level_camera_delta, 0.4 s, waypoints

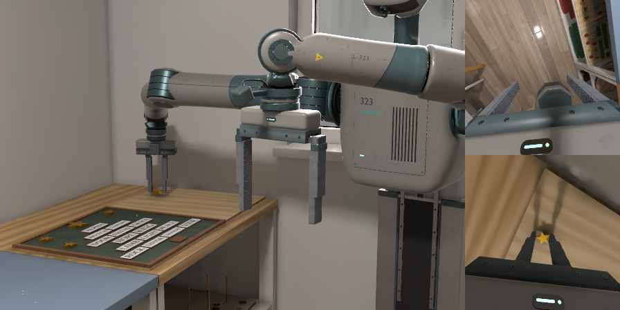R -252 537 2339, 0 100 0, 100 0 -8, 35. L 76 300 1154, 0 100 0, -78 0 62, 128. Camera 572, 0 18 98, 100 0 0

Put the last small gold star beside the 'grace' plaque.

R478482340499524499498 L500500499500500500500
